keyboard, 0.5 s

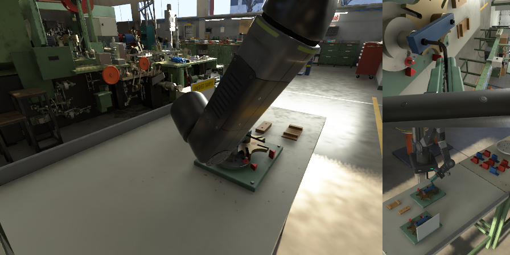R 144 253 482, 63 49 60, 35 -87 34, 4. Base. Camera 376, 0 43 90, 100 1 0

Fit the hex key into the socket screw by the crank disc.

> a4 f2 s3 e10 x4
